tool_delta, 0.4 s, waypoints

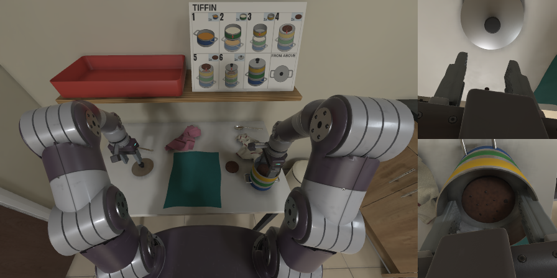R 246 579 351, 1 100 0, 3 0 -100, 75. L -343 586 398, 1 100 -1, 100 -1 0, 50. Base. Head 0 48. Camera 701, 0 74 67, 100 0 0

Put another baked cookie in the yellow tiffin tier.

R500499454500499500500 L500500500500500500500 B500500500
